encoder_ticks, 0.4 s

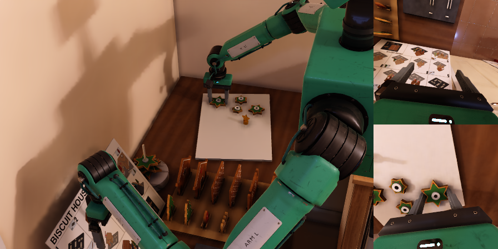R joints 48 56 -82 58 -95 55 -94, 555 -581 24, 0 1 -100, 100 9 0, 56. L joints 34 34 -24 99 46 -115 28, 583 324 272, 0 0 -100, 0 100 0, 110. Torso joints 846. Base. Camera 60 1071 1329, 28 -72 -64, -95 -32 -6
2598,2688,1112,2708,969,2670,984,56,2431,2440,1778,3177,2574,739,2361,110,846,0,0,2048

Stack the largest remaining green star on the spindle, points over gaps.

2601,2696,1112,2720,967,2676,989,50,2431,2440,1778,3178,2574,739,2361,110,846,0,0,2048
